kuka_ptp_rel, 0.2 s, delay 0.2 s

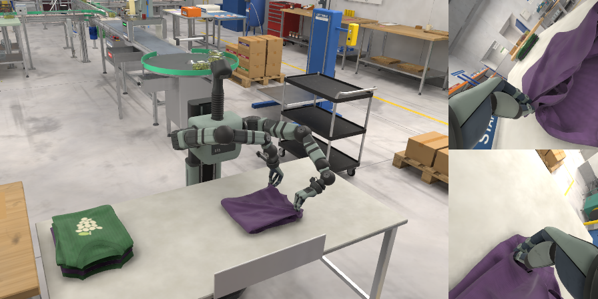R joints 114 -15 76 87 53 -18 -68, 355 164 875, -1 -34 -94, 5 94 -34, 0, tips 12 36 104, 18 43 106, 2 42 105, -10 38 102. L joints 100 32 50 58 1 -67 -106, 582 150 871, -2 -34 -94, 6 94 -34, 0, tips 13 -30 106, 18 -42 106, 3 -43 107, -10 -38 102. Torso joints 656. Base. Camera 1806 -936 1925, -79 44 -43, 48 88 2

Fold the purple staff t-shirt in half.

R: PTP_REL {A1 -0.43, A2 -2.49, A3 -0.83, A4 -2.47, A5 -0.17, A6 -0.53, A7 0.03}
L: PTP_REL {A1 -0.85, A2 0.85, A3 0.02, A4 -0.04, A5 -0.70, A6 -0.43, A7 -0.49}
L: GRIP(0.0)
